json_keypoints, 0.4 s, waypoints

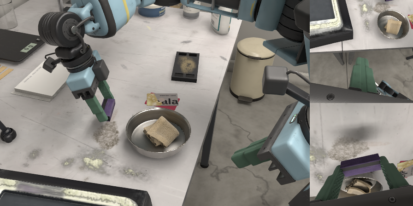R 481 -389 66, -30 17 -94, -51 -86 1, 65. L 390 -24 207, 29 -54 -79, -87 -48 1, 0. Camera 647 211 567, -35 -70 -63, -90 44 1
{"right": {"points": [517.2, -409.0, 179.2, 503.2, -352.3, 66.1, 459.7, -424.8, 66.8]}, "left": {"points": [354.6, 41.0, 302.2, 381.1, -28.6, 207.5, 398.6, -18.9, 207.4]}}

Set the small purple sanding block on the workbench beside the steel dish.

{"right": {"points": [519.2, -413.0, 135.3, 504.9, -359.3, 22.1, 463.5, -424.9, 22.8]}, "left": {"points": [354.4, 41.0, 302.4, 381.8, -28.2, 207.7, 399.2, -18.3, 207.6]}}
